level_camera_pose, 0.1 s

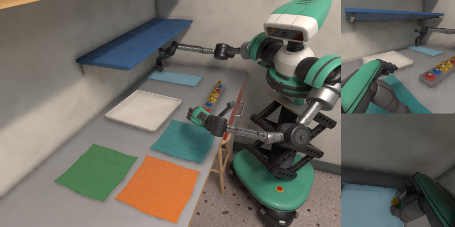R -117 736 1677, -17 98 -14, -66 -1 75, 12, tips 15 28 124, 15 66 125, 6 44 74, -10 40 66, -21 39 59. L 121 645 903, 18 74 65, 72 35 -60, 96, tips 15 12 123, 21 -106 124, 4 -106 125, -12 -107 122, -28 -104 102. Base. Camera 760, -3 56 83, 100 5 0
R471684669483598486434499575012t500500500i500500500m500500500r500500500l500500500 L530661476518574565572535440096t500500500i500500500m500500500r500500500l500500500 B500500500

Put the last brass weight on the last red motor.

R471685669483598486434499575012
